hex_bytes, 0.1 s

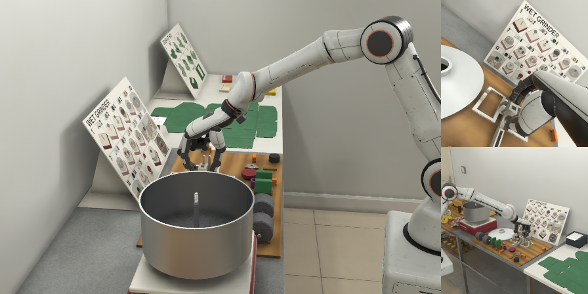R -48 701 1411, -2 100 1, -99 -2 12, 42, tips 21 35 176, 33 98 178, 9 98 178, -14 57 94, -31 56 85. Base. Camera 1541, 0 41 91, 100 -1 0

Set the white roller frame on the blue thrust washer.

8047FC805800800800B13800800800800800800800800800800800800800800800800800800
